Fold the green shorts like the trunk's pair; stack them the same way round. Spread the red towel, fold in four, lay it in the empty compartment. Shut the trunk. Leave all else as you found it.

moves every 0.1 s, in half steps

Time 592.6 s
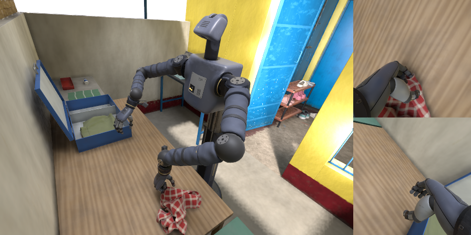C531 R433657464500600500438501422050t515514625i521579626m504579625r487580621l472582609e443601564 L502694395557582506582443507021t515478625i516429626m506456575r490460566l478461560e548592358

L505498489
L505498487
L504498486
L504500485
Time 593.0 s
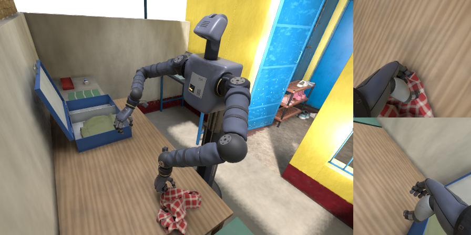C531 R433657464500600500438501422050t515514625i521579626m504579625r487580621l472582609e443601564 L503694392557582506582443507021t515478625i516429626m506456575r490460566l478461560e550591358

L504500485
L506500485
L505498487
L504498486
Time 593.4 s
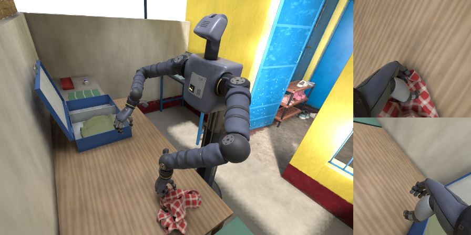C531 R433657464500600500438501422050t515514625i521579626m504579625r487580621l472582609e443601564 L504694389557582506582443507021t515478625i516429626m506456575r490460566l478461560e552591357

L503498488
L502500492e496492499
Le494494500
hold
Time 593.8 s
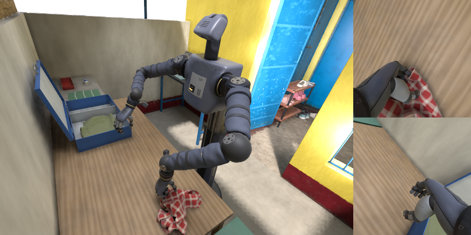C531 R433657464500600500438501422050t515514625i521579626m504579625r487580621l472582609e443601564 L504694387557582505582443507021t515478625i516429626m506456575r490460566l478461560e552590357

hold
hold
L501496498t500498500i499501500
L499492496t500496500i499503500
L497490495t500493499i500506499m500500499
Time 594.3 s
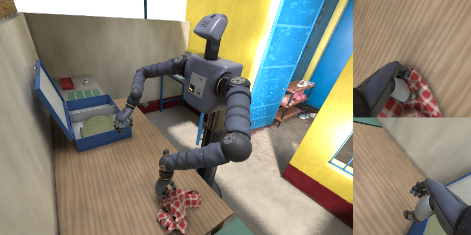C531 R433657464500600500438501422050t515514625i521579626m504579625r487580621l472582609e443601564 L504693387557582506582443507019t515477625i515429626m506456575r490460566l478461560e553589356

L497490495t500496500i500504500
L498488493t500495499i500505499
L498486491t500491498i501509498m500500498r500500498l501500498
L498486491t500498500i500502500m500500501r500499500l501500500
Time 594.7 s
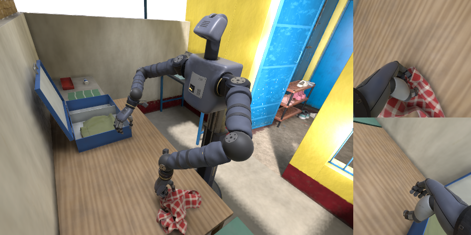C531 R433657464500600500438501422050t515514625i521579626m504579625r487580621l472582609e443601564 L504691386557582505582443507008t515469624i515436625m506457573r490460566l479461559e553588356

L498488493t501494499i501506499m500500499r500499499l500500499
L498488493t500502501i500498501m500500501r500500501l500500501
L498490493t501493498i501507498m500500499r500500499l500500499
L499492496t499501501i499499501m500500501r500500501l500500501
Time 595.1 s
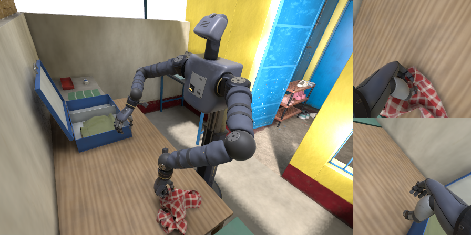C531 R433657464500600500438501422050t515514625i521579626m504579625r487580621l472582609e443601564 L503688384557582505582443507003t516466624i516439624m506457573r490460565l479461559e554586355

L499494498t500496499i500503499r499500500
Lt500489497i501510497m500500498r500500498l500499498
Lt500499500i500501500m500500501r500500501l501500500
Lt500496499i500504499m500500499r500500499l501500499
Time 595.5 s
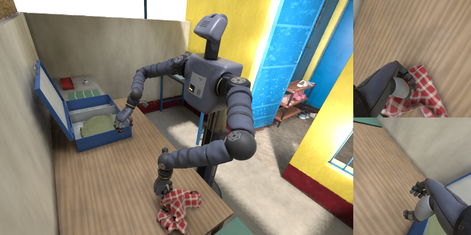C531 R433657464500600500438501422050t515514625i521579626m504579625r487580621l472582609e443601564 L503687384557582506582443507000t516459622i517446623m506457572r490460565l479460558e555586355

Lt500508502i499493502m500500502r500500502l500500501
Lt500507502r500500501l500500501
hold
Lt499505501i499496501
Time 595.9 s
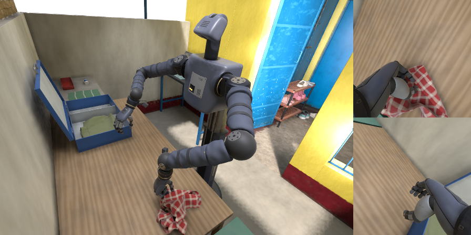C531 R433657464500600500438501422050t515514625i521579626m504579625r487580621l472582609e443601564 L503687384557582506582443507003t515467624i516440625m506457574r490460566l479461559e554586355

L495500505t500503500
L489500512i500497500
L483500516t500503500i500497500
L481500518t500502500
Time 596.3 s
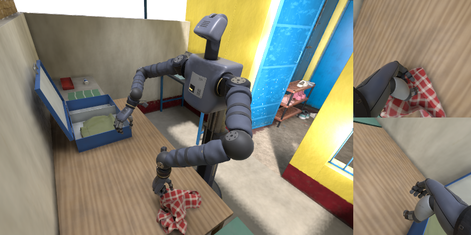C531 R433657464500600500438501422050t515514625i521579626m504579625r487580621l472582609e443601564 L501687386557582506582443507008t515470624i516437625m506457574r490460566l479461560e552587356

L480502520t500504500i499496500
L482504520
L483504516t500505500i500495500
L486504515t500502500i500498500
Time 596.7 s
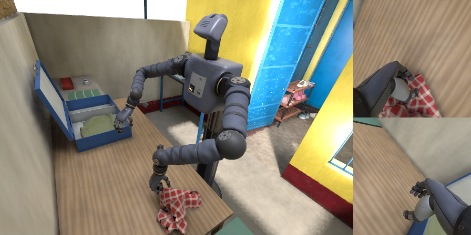C531 R433657464500600500438501422050t515514625i521579626m504579625r487580621l472582609e443601564 L497688390557582505582443507014t515474624i515433625m506457574r490460566l479461560e548588358

L489504512t500504500i500495500
L492504508i500497500
L495508505
L499512502
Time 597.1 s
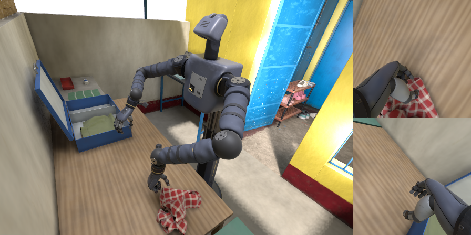C531 R433657464500600500438501422050t515514625i521579626m504579625r487580621l472582609e443601564 L495689392557582505582443507020t515477624i515429625m506457574r490460566l479461560e545590359

L502518501
L502520501e488506505
L502518501e491502504
L502512501e495506503
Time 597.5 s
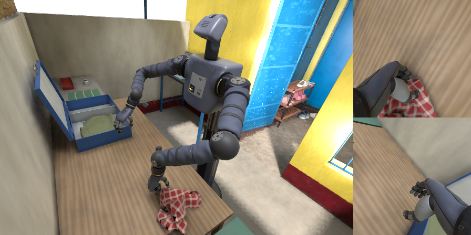C531 R433657464500600500438501422050t515514625i521579626m504579625r487580621l472582609e443601564 L495693392557582505582443507020t515478624i515429625m506457574r490460566l479461560e544591360

L506508502e502504501
L508502502e504504499
L512500501
L516500502
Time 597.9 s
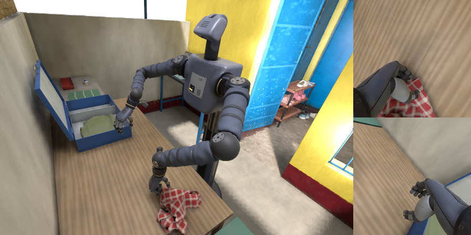C531 R433657464500600500438501422050t515514625i521579626m504579625r487580621l472582609e443601564 L497694392557582505582443507020t515478624i515429625m506457574r490460566l479461560e545592359

L520500503
L522500502
L522500502
L520500501
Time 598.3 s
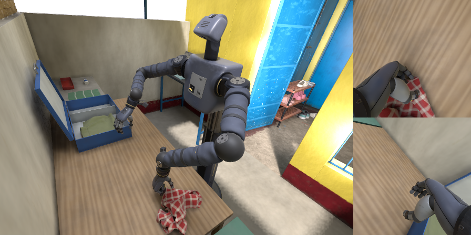C531 R433657464500600500438501422050t515514625i521579626m504579625r487580621l472582609e443601564 L501694393557582506582443507020t515478624i515429625m506457574r490460566l479461560e548591358

L518500503
L514500502
L510500501
L504500501
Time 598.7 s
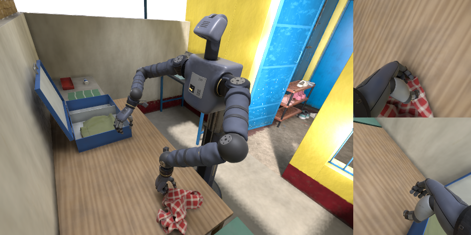C531 R433657464500600500438501422050t515514625i521579626m504579625r487580621l472582609e443601564 L504694393557582506582443507020t515478624i515429625m506457574r490460566l479461560e551591357

hold
hold
L496496499499498504500
L492490498498496508500t500498500
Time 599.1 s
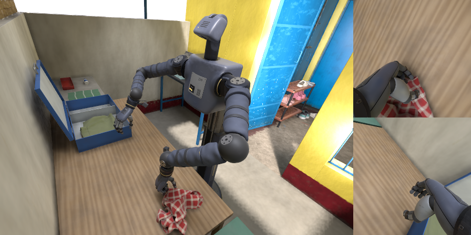C531 R433657464500600500438501422050t515514625i521579626m504579625r487580621l472582609e443601564 L504694393556583506582444508020t515478624i515429625m506457574r490460566l479461560e551591357

L490486497499496510500t500499500i499501500
L491486496499496510500i499500500
L493486496499494512500i500501500
L494486498499494512500
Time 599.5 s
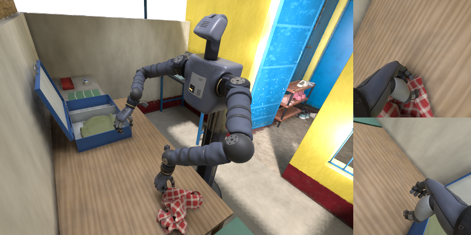C531 R433657464500600500438501422050t515514625i521579626m504579625r487580621l472582609e443601564 L501691392548588507587452512019t515477624i515429625m506457574r490460566l479461560e554590356

L501488496496488515500t501495499i501505499m500500499r500500499l500500499
L505490495492482521500t500498500i500502500m500499500r500500499l501500500
L510490492490478524500t500496499i500504499l500500499
L511488490490476524500t500500501i500500501m500500501r500500501l500500501e549504494
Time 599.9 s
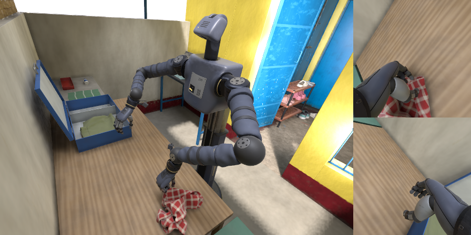C531 R433657464500600500438501422050t515514625i521579626m504579625r487580621l472582609e443601564 L502689391533594507590467527014t515473624i515432625m506456574r490460566l479461559e563591355

L514488487491476525500t500497500i500503500m500501500r499500500l500500501
L512488487491478525500t500500501i500500501r500500501
L514490487490478524500
L514492487490478524500t499500500i499500500m500499500
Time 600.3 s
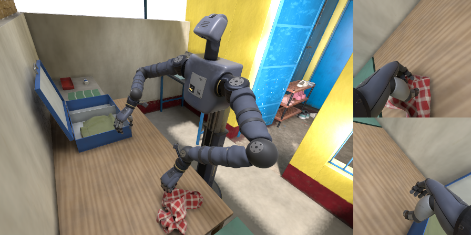C531 R433657464500600500438501422050t515514625i521579626m504579625r487580621l472582609e443601564 L504686388514599504589486544013t515473625i515432626m506457574r490460567l479461560e574593355

L511494488491478525500
L508496492492480523500
L505498495494486515500i500501500
hold
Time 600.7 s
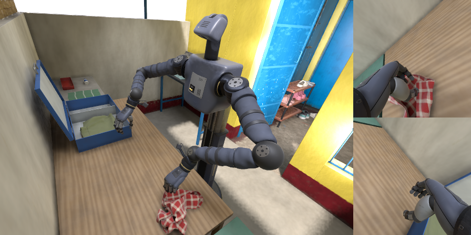C531 R433657464500600500438501422050t515514625i521579626m504579625r487580621l472582609e443601564 L505685386500600500584500555013t514472624i515433625m507456574r490460567l479461560e580596356

L500500500t500501500
hold
L502502501
L502508499500506500500
L503518495500512500500
